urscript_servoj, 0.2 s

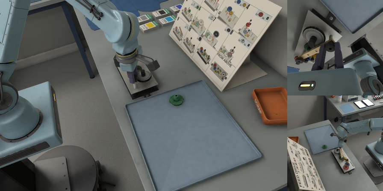R joints -27 37 -61 110 20 67 149, 503 -124 85, 0 0 -100, -63 -78 0, 23. Torso joints 404. Base. Camera 396 -674 589, 16 67 -73, 92 -36 -12
servoj([-0.4681, 0.6420, -1.0573, 1.9148, 0.3562, 1.1609, 2.6001])
rq_move(172)
set_torso([0.404])
set_base([0.000, 0.000, 0.0000])

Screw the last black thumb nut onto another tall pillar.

servoj([-0.4644, 0.6409, -1.0578, 1.9138, 0.3534, 1.1624, 2.5974])
rq_move(119)
